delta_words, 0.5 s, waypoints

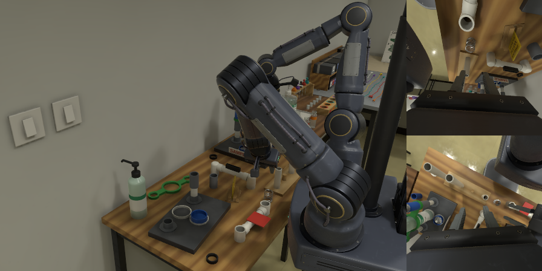R 280 528 1240, 25 97 -2, -7 0 -100, 41. L 228 646 1107, 26 80 54, -90 1 43, 41. Base. Camera 791, 1 43 90, 100 -1 0

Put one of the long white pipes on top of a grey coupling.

R right 81 down 23 away 61 cw 2 tipright 1 L right 51 down 28 away 56 tipaway 5 cw 10 tipright 2 B500500500
